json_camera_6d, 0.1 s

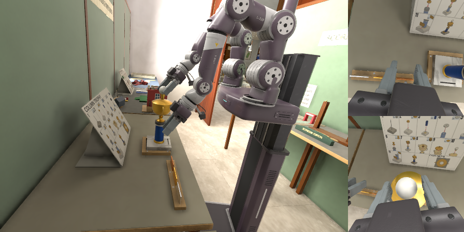R -54 -126 840, -67 74 -5, -45 -35 83, 64. L -30 54 691, -62 75 23, -7 -34 94, 38. Base. Camera 484, 11 -94 -33
{"right": {"position": [-0.054, -0.126, 0.840], "rotation": [-0.596, -0.573, -0.563, -0.447, -0.345, 0.825], "gripper": 0.064}, "left": {"position": [-0.030, 0.054, 0.691], "rotation": [-0.781, -0.567, -0.261, -0.068, -0.339, 0.938], "gripper": 0.038}, "base": [0.000, 0.000, 0.000]}

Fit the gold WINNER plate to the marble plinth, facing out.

{"right": {"position": [-0.036, -0.149, 0.844], "rotation": [-0.596, -0.573, -0.563, -0.447, -0.346, 0.825], "gripper": 0.064}, "left": {"position": [-0.014, 0.084, 0.683], "rotation": [-0.783, -0.563, -0.265, -0.072, -0.340, 0.938], "gripper": 0.077}, "base": [0.000, 0.000, 0.000]}
